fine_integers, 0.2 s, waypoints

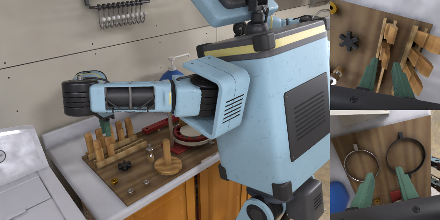R 397 -386 259, -1 1 -100, -100 -2 1, 38. L 482 364 151, 1 0 -100, 100 0 1, 26. Base. Camera -461 747 679, 73 -54 -42, -62 -78 -8
39726,-38621,25873,22414,-22011,-148,3840,48154,36393,15128,22168,22158,126,2592,0,0,0

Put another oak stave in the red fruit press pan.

39744,-38605,25889,22414,-22009,-145,3840,48252,36293,12628,22158,22142,137,2593,-15,-15,0
